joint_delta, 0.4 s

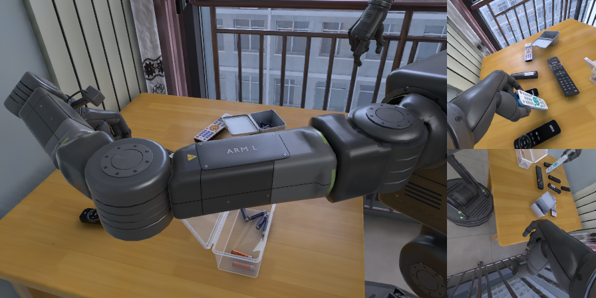R joints 118 62 -93 102 118 -86 -48, 448 -270 188, 0 -26 -97, 0 97 -26, 41, tips 15 8 117, 15 85 118, 7 44 74, -10 40 66, -21 39 59. L joints 105 74 -90 66 129 -84 -50, 488 471 139, -21 -20 -96, -69 73 0, 22, tips 15 -20 124, 15 -72 126, 6 -43 69, -10 -41 62, -22 -39 56. Torso joints 173. Base. Camera -157 599 573, 70 -42 -58, -54 -84 -5

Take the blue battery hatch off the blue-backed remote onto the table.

R500500500500500500500499t499500500m500500500l501500500 L518532517574547441616485t500496500i500504499m500500501r500500500l501500500 B500500500
